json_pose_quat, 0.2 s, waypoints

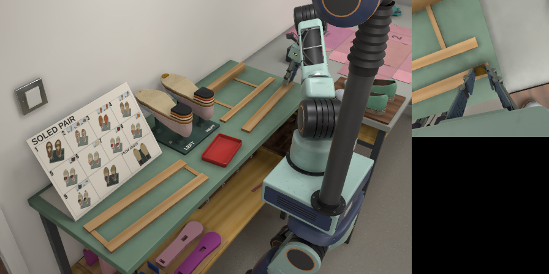R 394 -579 45, 24 -1 -97, -6 -100 0, 33. Base. Camera -278 934 1006, 47 -63 -62, -80 -60 0
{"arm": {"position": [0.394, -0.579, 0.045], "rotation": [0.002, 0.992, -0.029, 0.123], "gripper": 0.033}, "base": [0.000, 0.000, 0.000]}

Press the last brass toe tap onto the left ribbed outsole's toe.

{"arm": {"position": [0.405, -0.559, 0.069], "gripper": 0.027}}
